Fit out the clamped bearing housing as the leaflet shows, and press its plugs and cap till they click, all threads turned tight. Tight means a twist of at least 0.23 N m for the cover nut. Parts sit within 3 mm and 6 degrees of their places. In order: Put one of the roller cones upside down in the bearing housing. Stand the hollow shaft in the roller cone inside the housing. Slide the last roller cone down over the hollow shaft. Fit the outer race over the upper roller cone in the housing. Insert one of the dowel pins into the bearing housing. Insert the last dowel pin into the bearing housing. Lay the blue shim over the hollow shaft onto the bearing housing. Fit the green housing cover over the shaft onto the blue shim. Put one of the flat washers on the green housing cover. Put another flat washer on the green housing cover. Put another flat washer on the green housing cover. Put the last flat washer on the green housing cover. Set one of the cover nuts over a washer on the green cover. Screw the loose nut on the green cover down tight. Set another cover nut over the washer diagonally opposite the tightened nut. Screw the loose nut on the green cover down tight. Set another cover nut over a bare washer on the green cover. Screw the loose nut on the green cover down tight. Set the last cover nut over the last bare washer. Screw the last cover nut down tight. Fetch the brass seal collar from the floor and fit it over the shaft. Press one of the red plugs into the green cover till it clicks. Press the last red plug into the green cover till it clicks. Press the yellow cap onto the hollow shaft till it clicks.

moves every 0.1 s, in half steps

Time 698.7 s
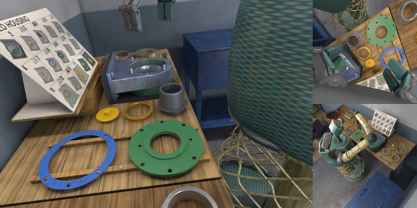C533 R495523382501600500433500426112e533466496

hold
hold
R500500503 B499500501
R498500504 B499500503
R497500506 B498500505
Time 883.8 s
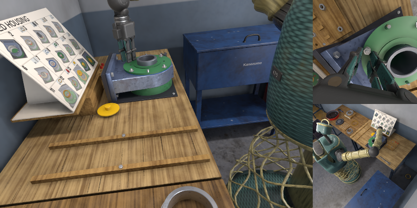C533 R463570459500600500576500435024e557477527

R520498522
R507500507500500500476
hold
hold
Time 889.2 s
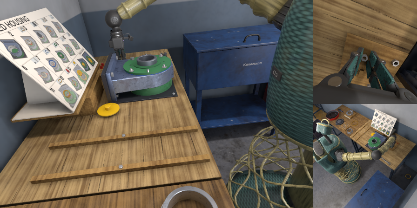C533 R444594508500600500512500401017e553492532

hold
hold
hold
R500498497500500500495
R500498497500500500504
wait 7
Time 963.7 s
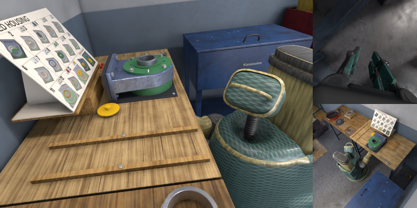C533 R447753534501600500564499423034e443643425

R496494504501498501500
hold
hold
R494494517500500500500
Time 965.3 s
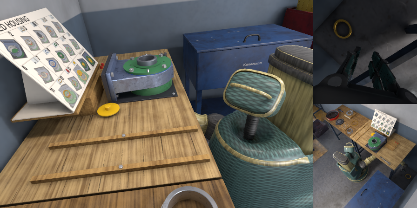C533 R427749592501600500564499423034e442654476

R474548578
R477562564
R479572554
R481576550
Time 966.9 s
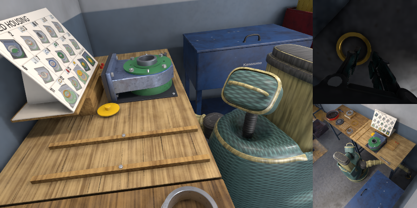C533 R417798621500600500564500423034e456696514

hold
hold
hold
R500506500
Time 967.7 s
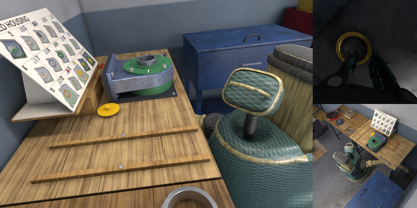C533 R417799621500600500564500423034e457697515

hold
R506508495
R510520491499500501500
R509530489
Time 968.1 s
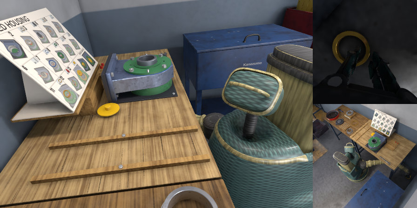C533 R418802620500600500564500423034e457698514

R506532495
R503532497
R501526499
R500514497
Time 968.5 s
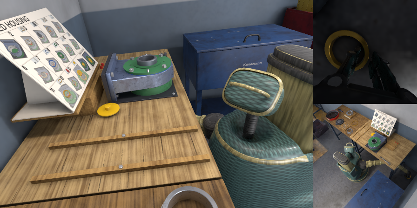C533 R418808619500600499564500423034e458702515

R501504499500500500466
hold
hold
hold
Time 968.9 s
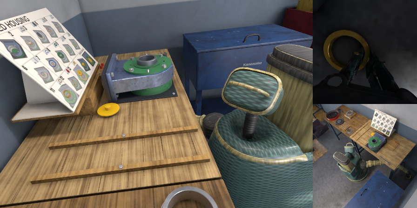C533 R418809619500600499564500423018e458702515

hold
hold
hold
hold
R499492499
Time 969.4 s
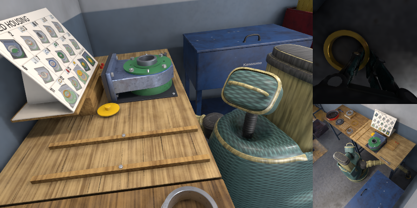C533 R418809619500600499564499423018e458702514

R499490499
R500490500
hold
hold
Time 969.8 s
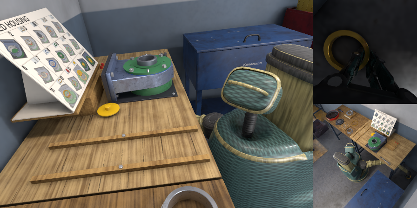C533 R418808619500600499564499423018e458701514

hold
R500474497e504498507
R502450496e496480501
R502424496e490470495
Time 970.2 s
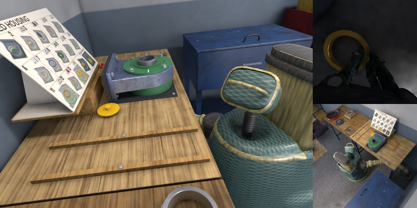C533 R418804619500600499564499423018e456696513

R503408494e489462491
R499400487503498500500e485458484
R497402479e484460479
R497404470500496500500e485456475
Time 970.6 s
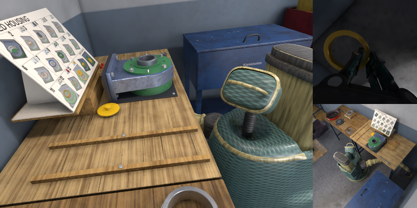C533 R418781615500600500565500424018e450682505

R496406466500496500500e486454472
R493406463500496500500
R492410461500496500500
R493408463500496500500
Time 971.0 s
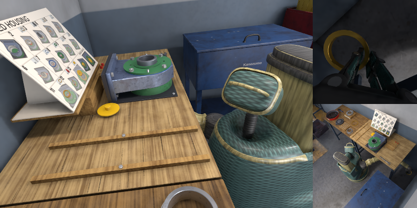C533 R417763608499600500567500426018e446667495

R493412460500496500500
R494418452500496500500
R493430439500496500500
R495450423499494499500
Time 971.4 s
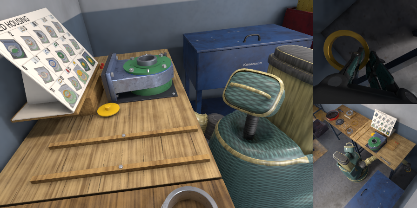C533 R416743595499600500570500428018e443656483

R498470412
R499488404500496500500e486472407
R500496400501496499500e489476402
R502500395501494499500e492480402
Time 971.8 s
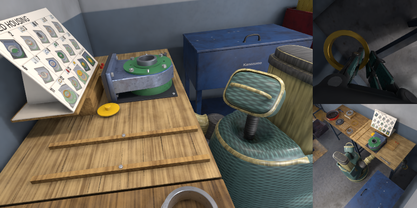C533 R416741574500600500572500430018e441649464

R500502397500494500500e496484404
R500498397e500482405
R500498397500496500500e504482407
R500500397500496500500
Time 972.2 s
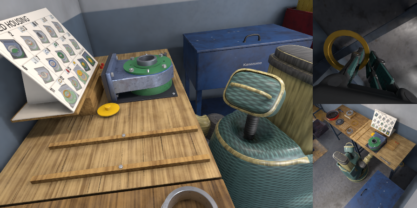C533 R416741552500600499574500433018e441646443

R502502398500496500500
R506502400500496500500
R511506406500496500500
R528520418500496500500
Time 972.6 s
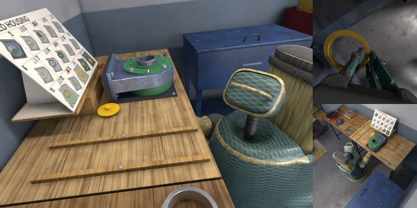C533 R418743534500600499576499435018e443644423

R545532437
R563546453
R574554465
R581556470
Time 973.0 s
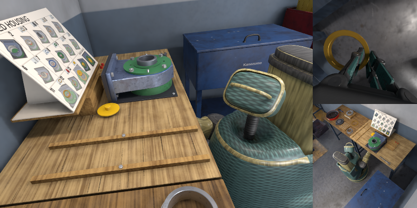C533 R430753522500600499576499436018e445645414

R582556474
R583558472
R580558472
R580556472e498532491
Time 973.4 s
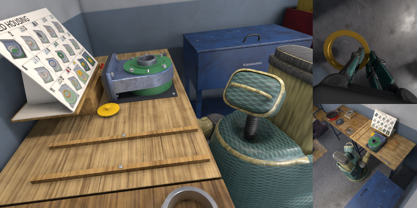C533 R448766516500600499576500436018e445649412

R580558472e496538493
R582558471e495538494
R580556472e494542500
R580556472e494548500
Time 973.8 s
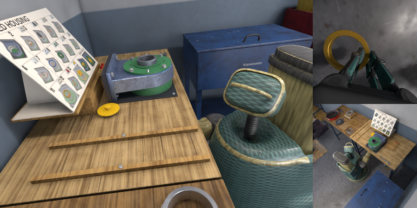C533 R468781510500600499576499436018e444658411

R579556474
R560540480
R543528485
R520512492
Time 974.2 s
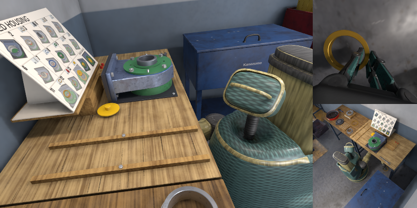C533 R480790506500600499576499436018e443667411

R506500497
hold
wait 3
R499498501
hold
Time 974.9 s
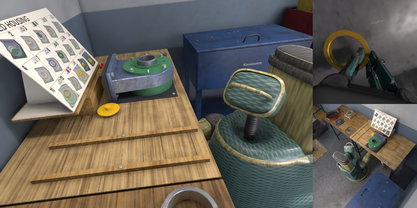C533 R480790506500600499576499436018e443668411

hold
hold
R500498500 B498500501
B493500504
B484500509
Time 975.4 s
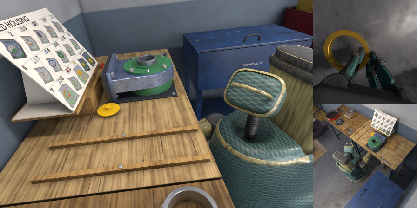C533 R480791506501600499577499436018e444668411

R500494500503498503500 B476500514
B468499518
B460499523
R499496499 B453499525
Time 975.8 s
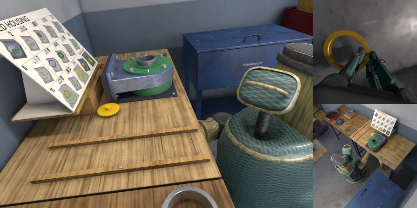C533 R488791502500600500581500441018e457668405

B448499528
B442498532
B438498535
B435498535
